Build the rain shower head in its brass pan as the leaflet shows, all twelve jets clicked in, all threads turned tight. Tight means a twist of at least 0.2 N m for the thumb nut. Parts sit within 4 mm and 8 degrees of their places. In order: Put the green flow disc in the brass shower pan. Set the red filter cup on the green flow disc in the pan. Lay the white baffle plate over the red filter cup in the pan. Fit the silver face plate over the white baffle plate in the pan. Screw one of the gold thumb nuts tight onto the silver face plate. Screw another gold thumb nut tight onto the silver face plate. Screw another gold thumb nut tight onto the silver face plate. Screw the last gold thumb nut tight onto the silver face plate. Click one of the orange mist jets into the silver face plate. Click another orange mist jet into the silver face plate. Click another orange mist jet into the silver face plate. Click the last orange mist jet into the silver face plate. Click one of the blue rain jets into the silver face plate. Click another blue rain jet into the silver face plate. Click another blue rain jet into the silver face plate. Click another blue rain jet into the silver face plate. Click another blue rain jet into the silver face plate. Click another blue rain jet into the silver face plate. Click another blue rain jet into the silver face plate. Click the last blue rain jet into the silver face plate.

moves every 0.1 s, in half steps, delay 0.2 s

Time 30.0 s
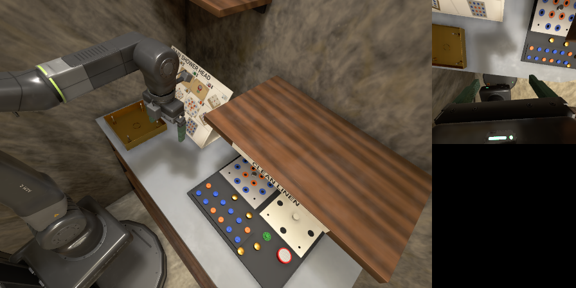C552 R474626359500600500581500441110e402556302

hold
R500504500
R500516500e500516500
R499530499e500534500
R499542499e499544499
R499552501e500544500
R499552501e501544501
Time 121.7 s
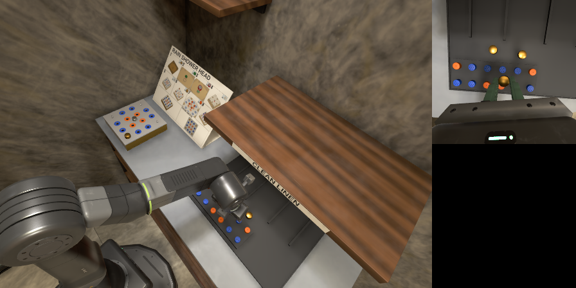C552 R528680319515598515579497439024e440585277

R404500594499460504500
R407500597499460504500
R412500601500460506500
R415502604502460504500
R418502606503458503500
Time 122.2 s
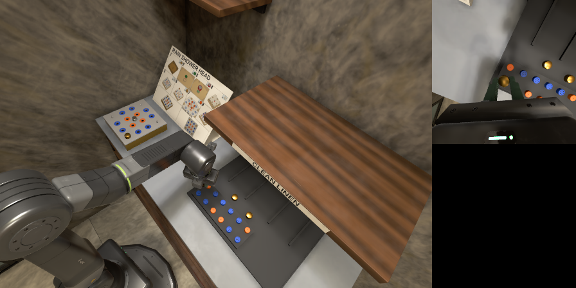C552 R503680344507598517596498472024e434585280

R421500609505458504500
R426500613505460504500
R427500611505462504500
R427500611505460504500
R426500613507460504500
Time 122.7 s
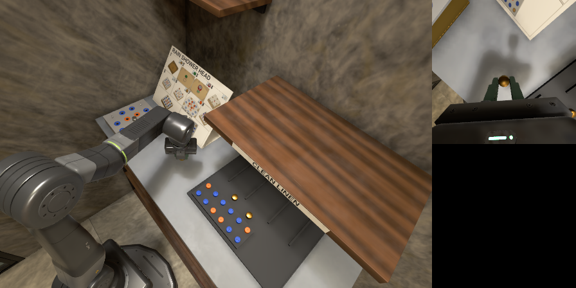C552 R481680372497598519600501510024e434587291

R427500614507460504500
R427500611509460502500
R428500610509462502500
R431500604509464502500
R443502586509470502500
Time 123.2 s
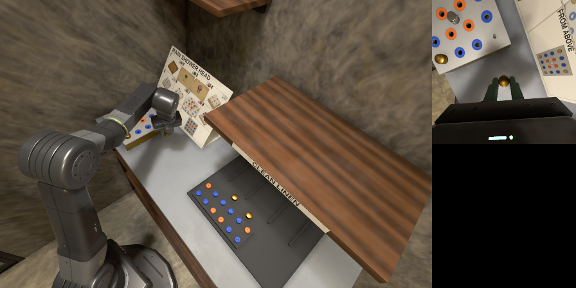C552 R462680402487597521589502545024e433594310

R458504562507478501500
R480508533504488501500
R494512510
R501508498
hold
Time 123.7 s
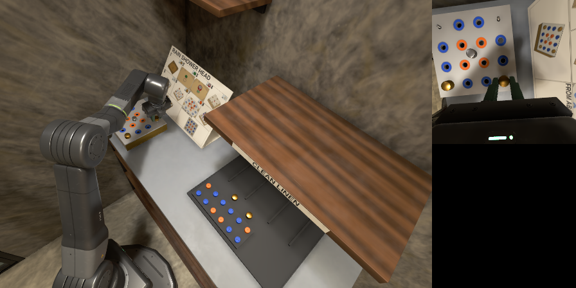C552 R448681422482596522576500565024e431601324

hold
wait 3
R502498494
hold
hold
hold
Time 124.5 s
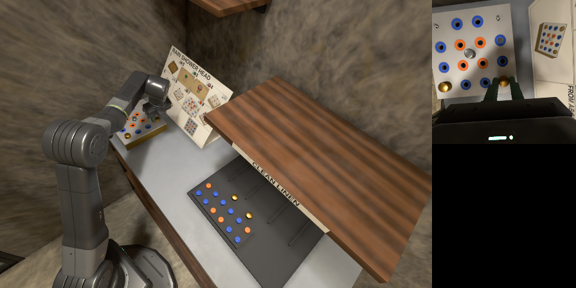C552 R449682422481596522576500565024e431601324

R503498500
hold
hold
R501500498
R501504498
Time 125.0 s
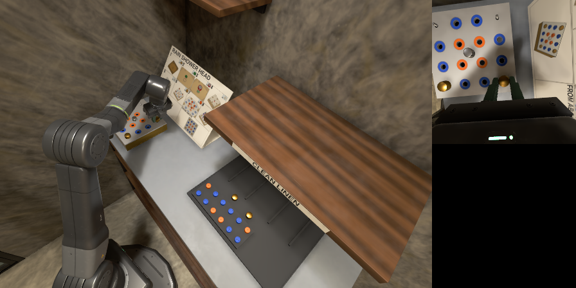C552 R449682422481596522576500565024e431602324

R500508497
R501508496
R500510497
hold
hold
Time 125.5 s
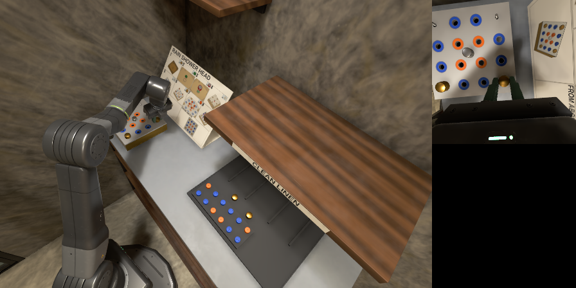C552 R449683422481595523576500565024e431602324

R500504497
R500498497
hold
R501498498
hold
R498498499
R497500497
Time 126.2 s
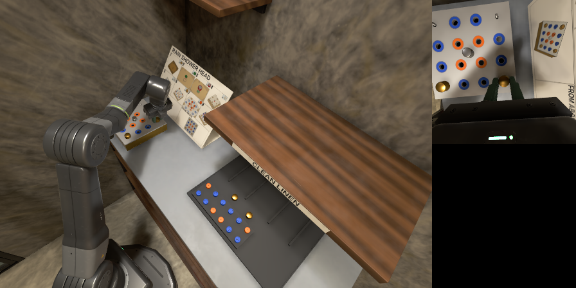C552 R449683422481596522576500565024e431602325

R497500495
hold
R500500494
R503498497
hold
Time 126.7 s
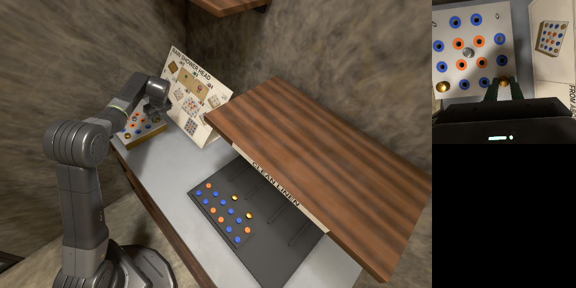C552 R449684422481596522576500565024e431602324

R504498498
hold
R503498500
R502498501
hold
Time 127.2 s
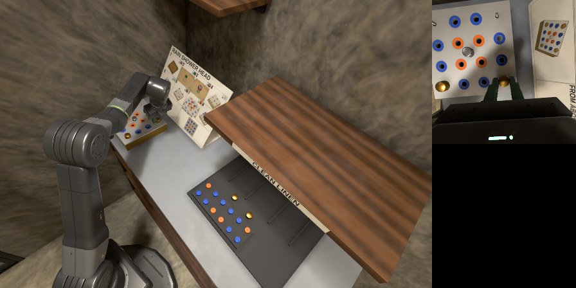C552 R449684422481596522576500565024e431602324

R500498500
hold
R501500498
R501504498
R501506498
R501502498
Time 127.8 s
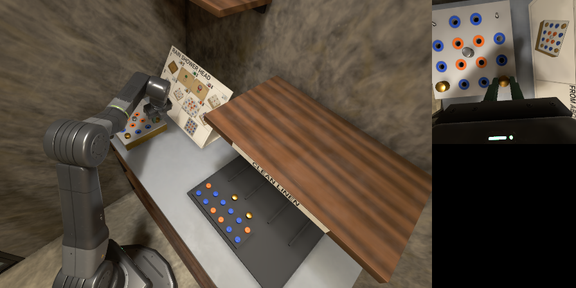C552 R449684422481596522576500565024e431602325

hold
hold
R501500498501528498500
R501500498501556498500
R501500498501566498500
R501500498502566501500
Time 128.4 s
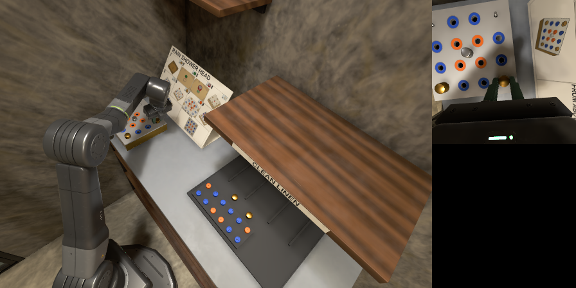C552 R449685422482596523580500559024e431601324

R503500500502568501500
R503500500500564500510
R503500500500540500503
hold
hold
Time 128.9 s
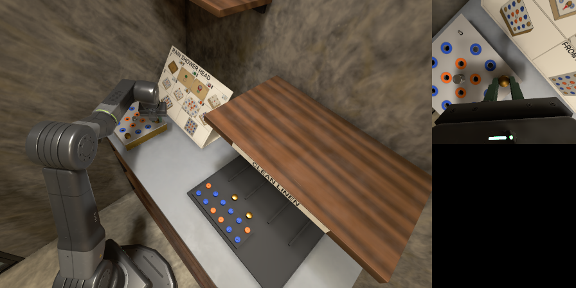C552 R449685422499596529600500502024e426599320

hold
hold
hold
hold
R505496507
R507496516
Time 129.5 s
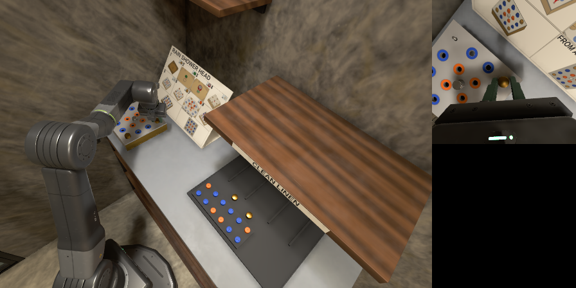C552 R449685422501596529600500496027e426599320

R501496514
R493496502
R491496477
R495498459
R503498466
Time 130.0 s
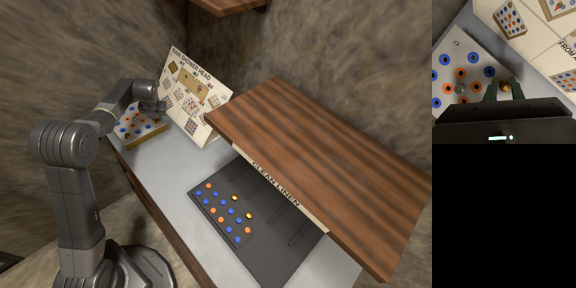C552 R449685425501596529600500496028e426600322

R512498489
R511500518
R507500535
R501500530
R492498509
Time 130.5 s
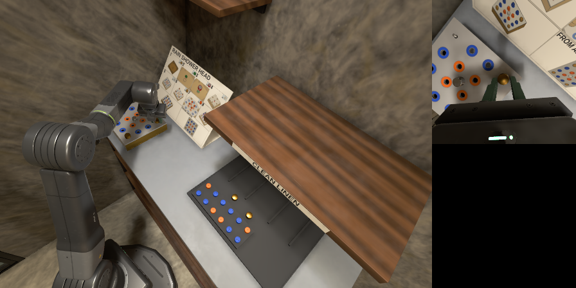C552 R449684421501596529600500497028e426598319

R491498479
R494498461
R503498466
R510496488
R511498518
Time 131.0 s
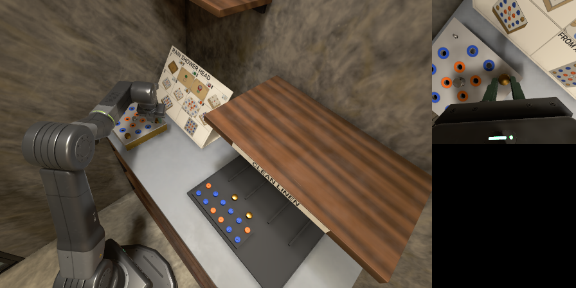C552 R449685420501595530600500496027e426598319

R509498536
R501498530
R492498509
R491498479
R495498459
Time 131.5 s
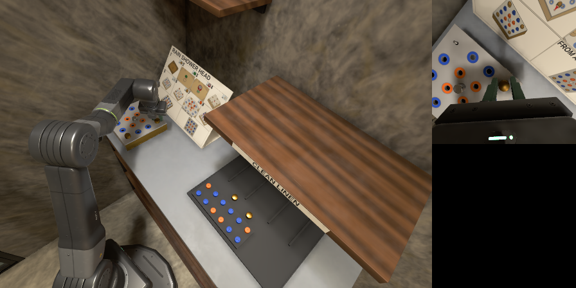C552 R449685425501596529600500497027e426600322

R503498466
R510496488
R511498518
R509498536
R501498530
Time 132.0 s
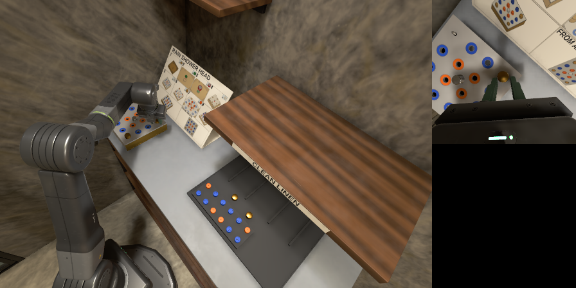C552 R449685420501596529600500497028e426597318

R492498509
R491498479
R494498461
R503498466
R512496486
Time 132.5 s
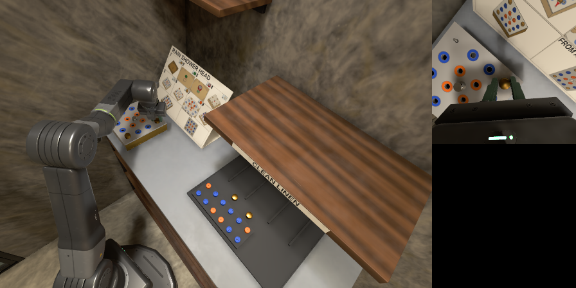C552 R449685422501596529600500496028e426599321

R513498516
R509498536
R500498531
R492498509
R491498479
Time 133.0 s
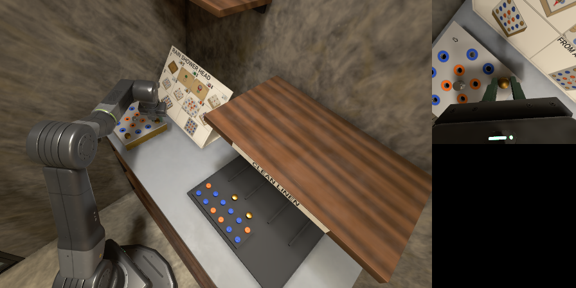C552 R449685424501596529600500497028e426599321

R494498461
R504498467
R510498488
R511498518
R507498535
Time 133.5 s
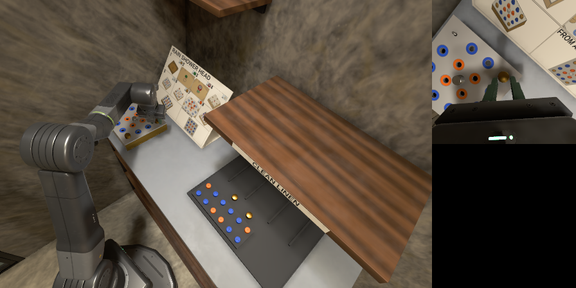C552 R449685420501595530600500496028e426597318

R499500528
R492498509
R491498479
R495498459
R503498466
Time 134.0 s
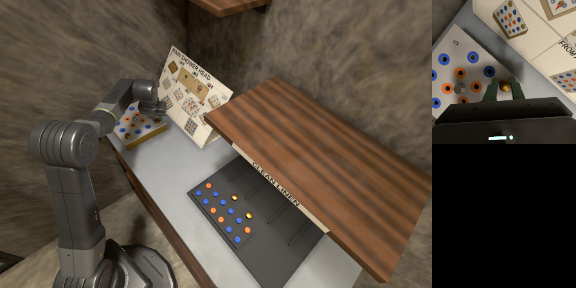C552 R449685425501596529600500496028e426600322

R512496489
R513498519
R509498536
R499498528
R492498509
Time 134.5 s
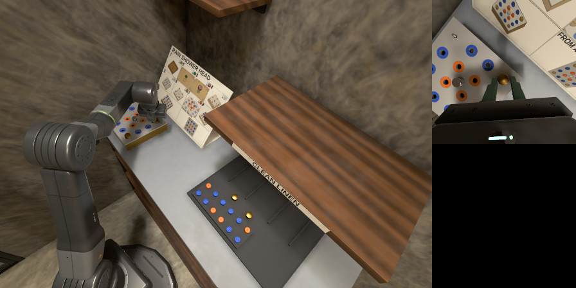C552 R449685422501596529600500497028e426598319

R491498479
R494498461
R503498466
R512496489
R511498518
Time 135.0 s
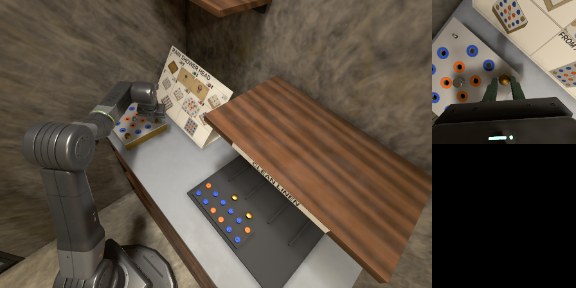C552 R449685420501595530600500496027e426598319

R507498535
R499498528
R492498509
R491498479
R495498459
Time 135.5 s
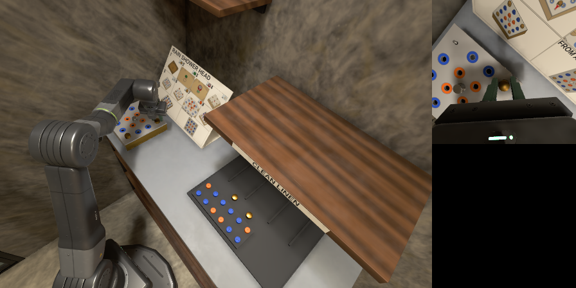C552 R449685425501596529600500497027e426600322

R504498467
R512498489
R511498518
R507498535
R500500531
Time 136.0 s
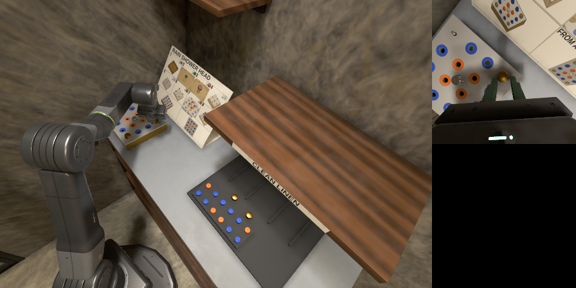C552 R449685420501596529600500497028e426598318

R492500512
R491498479
R495496459
R504496464
R510498485
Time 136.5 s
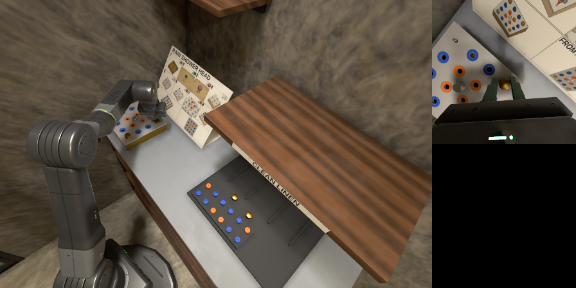C552 R449685424501596529600500496028e426599321

R508498506
R500498518
R500498516
hold
hold
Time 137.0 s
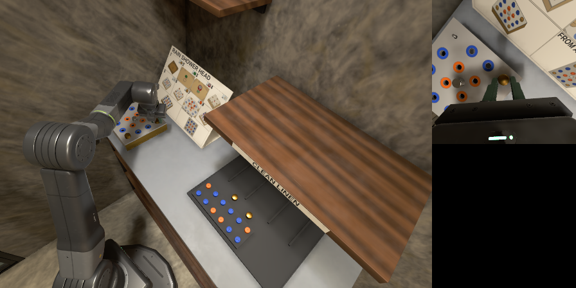C552 R449685422501596529600500497027e426598320

hold
hold
R500498497500500500473
hold
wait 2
R503498497501506498500
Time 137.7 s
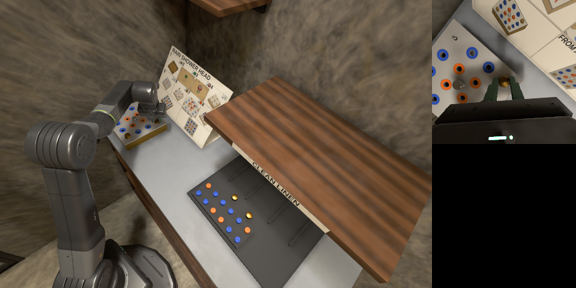C552 R449685422501596529600500496025e426599320

R503498497500534500500
R503498497500564500500
R501498498500578500500
R501498498500582500500
R501498498502582501500
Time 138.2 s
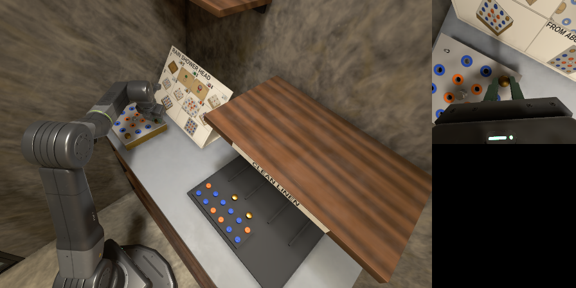C552 R449685422510596527594499466025e424599321

R503498497502582501500
R501498496502584501500
R501498496500584500500
R501498496500582500500
R500500497502582501500
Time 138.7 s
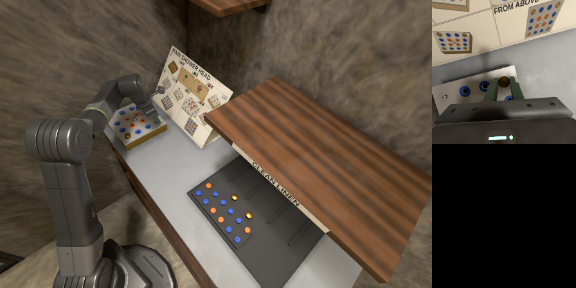C552 R450685422526596513546500411025e421602326

R500500497503582500500
R500500497500582500500
R500500497502582501500
R500500497502582501500
R500500497503582500500
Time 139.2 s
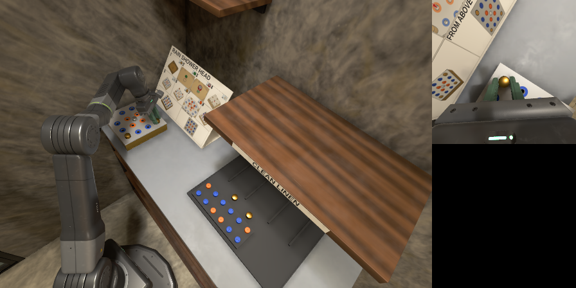C552 R450685422529595491473499404025e420610336

R501500498503576500510
R500500500503550500507
hold
hold
hold
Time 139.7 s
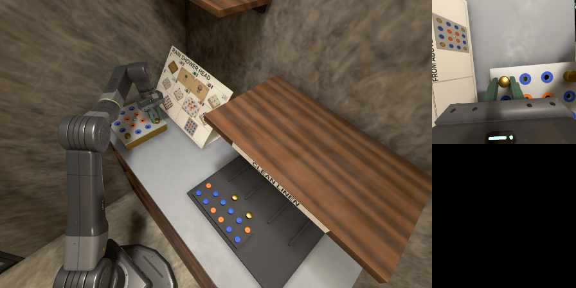C552 R449685421520595477425500434025e422618344

hold
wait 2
R500478497
R503460490500498500503
R522462461502488501500
R544476430503474503500
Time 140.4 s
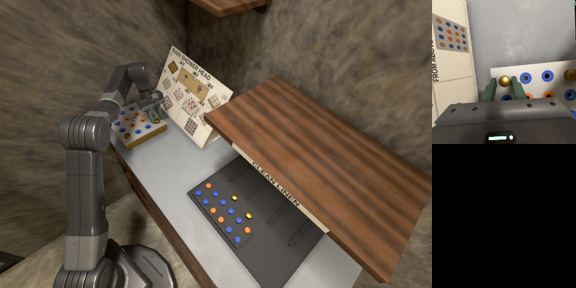C552 R449684422520596478424500435033e422618344

R560486401503466503500
R565494390503464503500
R569498385502462501500
R570498386502462501500
R569500385502462501500
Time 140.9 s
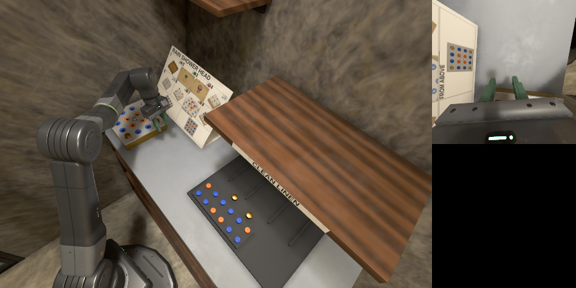C552 R461678403522596485441501419036e426601325

R570498386501462498500
R575498390501460498500
R582498397500460497500
R595498407501462496500
R604498418500462494500
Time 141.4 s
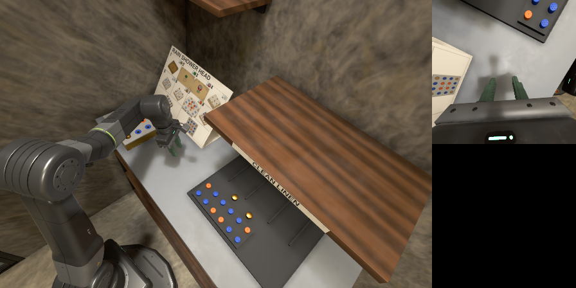C552 R480679373526597495474502404036e430589298

R612498427500462494500
R615500435500462494500
R618504438499462492500
R617510439499462492500
R612520443498464490500
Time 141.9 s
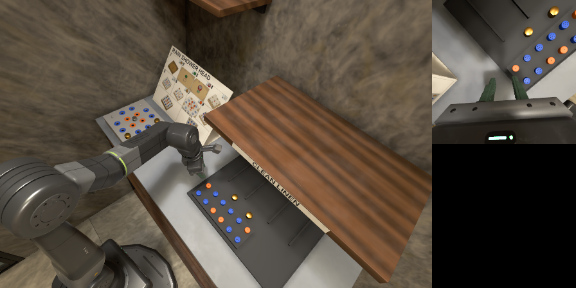C552 R508679352529595506510503401036e435586286

R604526449498468490500
R580526461499474492500
R555520473500482494500
R526510485
hold
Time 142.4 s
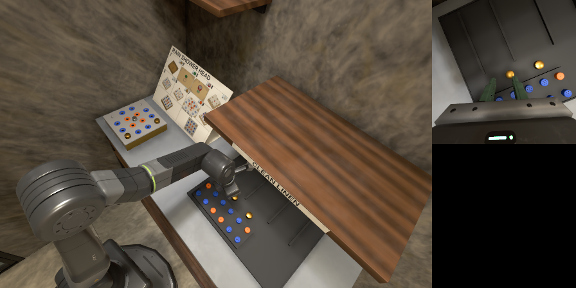C552 R534683338533593514538501407036e446588286

R499498502
hold
hold
R498498499500498500500
R497508500
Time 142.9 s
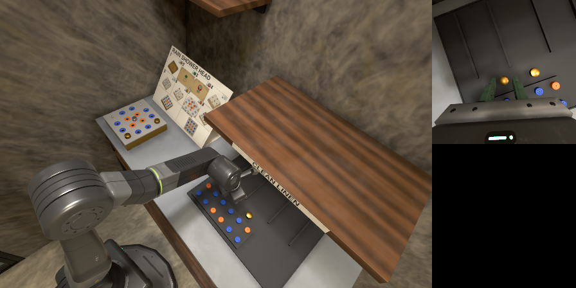C552 R539686336533593516543500410036e448589287

R493526499
R493538499
R496538499
R498528499
R498518499
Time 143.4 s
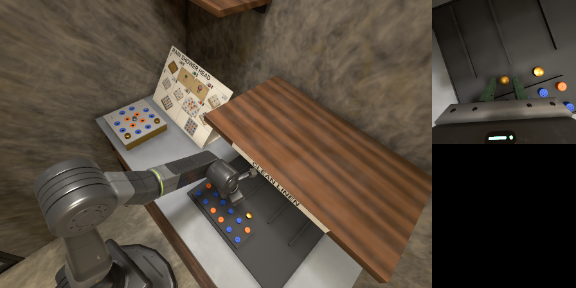C552 R539691336533593516544500410036e449589288

R498508499
hold
hold
R498500499500500500464
hold
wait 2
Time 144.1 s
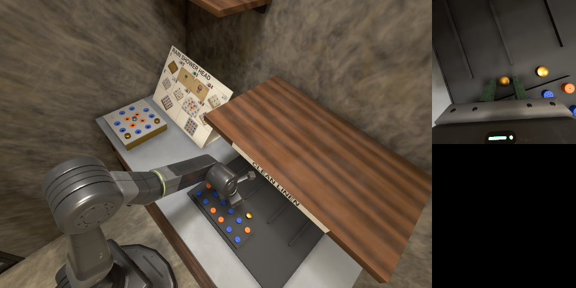C552 R539695336533593516544500410036e451590289

hold
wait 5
R497498500
hold
R497498500
hold
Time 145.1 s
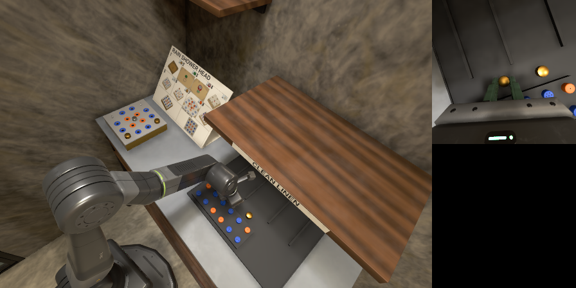C552 R538695336533593516544500410024e451590289

hold
R498478499
R494458500500498500500
R473442511494484500500
R447438526489468504500
R421446538486458507500
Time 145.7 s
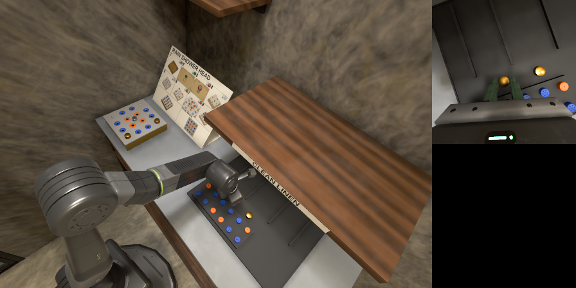C552 R537690336533593516545500411024e449589288

R403462546486452507500
R389482553486450507500
R381494557488450508500
R377502558489448509500
R377500558491448508500
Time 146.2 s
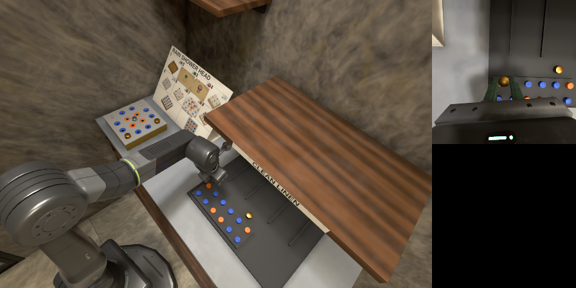C552 R514680348521596515577493437024e438586284

R380502558492448509500
R380502558495448509500
R380500558495448509500
R380500561498448509500
R382500565499448510500
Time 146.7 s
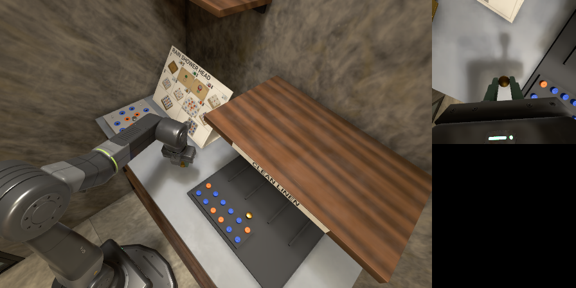C552 R482680363507599515598496481024e431585284

R386500569499448510500
R390500574501448508500
R392500578504448508500
R392500581505448510500
R395500581507448511500
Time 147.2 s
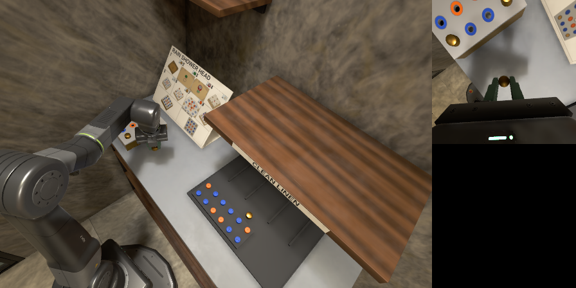C552 R451680382493599514596502528024e427587292

R396500582508448509500
R396500582509448511500
R395500581511448509500
R395500581512450510500
R396500580513452509500
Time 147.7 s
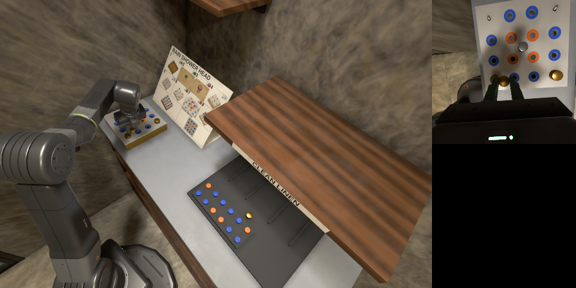C552 R423680404479597513571506570024e422592307

R403500578515454510500
R420500563513460509500
R443504546510470506500
R469508524506484505500
R489512507503496503500
